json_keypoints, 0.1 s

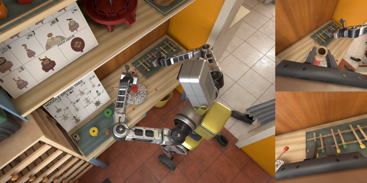R 570 -281 127, 75 -14 -64, -18 -98 0, 26. L 520 10 322, 30 -71 -64, -92 -39 0, 33. Base. Camera 41 527 1471, 29 -33 -90, -78 -62 -2
{"right": {"points": [479.6, -264.4, 204.3, 574.0, -258.6, 127.1, 565.7, -303.4, 127.0]}, "left": {"points": [484.5, 95.1, 398.7, 496.2, 0.1, 321.7, 544.7, 20.6, 321.9]}, "base": [0.0, 0.0, 0.000]}

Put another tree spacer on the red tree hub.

{"right": {"points": [479.4, -264.3, 204.4, 573.9, -258.5, 127.2, 565.5, -303.3, 127.1]}, "left": {"points": [484.5, 95.2, 395.9, 510.6, 6.2, 318.9, 530.3, 14.5, 319.0]}}
